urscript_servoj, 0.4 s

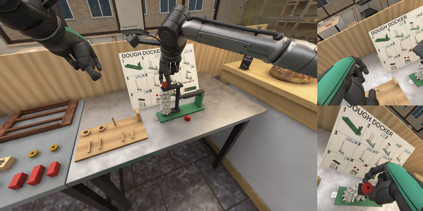R joints 115 12 -83 79 67 -80 58, 623 68 196, 0 1 -100, 99 17 0, 3, tips 0 35 124, 31 60 125, 6 45 70, -10 42 61, -22 41 55. L joints 133 72 -83 125 80 -94 85, 496 243 281, 13 -23 -96, -87 -50 0, 25, tips 16 -19 106, 16 -75 108, 7 -44 74, -10 -40 66, -21 -40 59. Torso joints 135. Base. Head 10 24. Camera 213 16 418, 75 16 -64, 17 -98 -5
servoj([2.0139, 0.2102, -1.4560, 1.3763, 1.1623, -1.3957, 1.0176]) # right
rq_move(248) # right
set_thumb([0.000, 0.035, 0.124]) # right
set_index([0.031, 0.060, 0.125]) # right
set_middle([0.006, 0.045, 0.070]) # right
set_ring([-0.010, 0.042, 0.061]) # right
set_little([-0.022, 0.041, 0.055]) # right
servoj([2.3152, 1.2579, -1.4475, 2.1769, 1.3961, -1.6357, 1.4852]) # left
rq_move(188) # left
set_thumb([0.016, -0.019, 0.106]) # left
set_index([0.016, -0.075, 0.108]) # left
set_middle([0.007, -0.044, 0.074]) # left
set_ring([-0.010, -0.040, 0.066]) # left
set_little([-0.021, -0.040, 0.059]) # left
set_torso([0.135])
set_base([0.000, 0.000, 0.0000])
set_head([0.1741, 0.4185])

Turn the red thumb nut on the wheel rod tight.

rq_move(255) # right
set_thumb([0.012, 0.038, 0.122]) # right
set_index([0.022, 0.056, 0.122]) # right
set_ring([-0.010, 0.042, 0.062]) # right
set_little([-0.021, 0.041, 0.055]) # right
set_little([-0.022, -0.040, 0.058]) # left
set_base([0.000, 0.000, -0.0003])
set_head([0.1718, 0.4186])
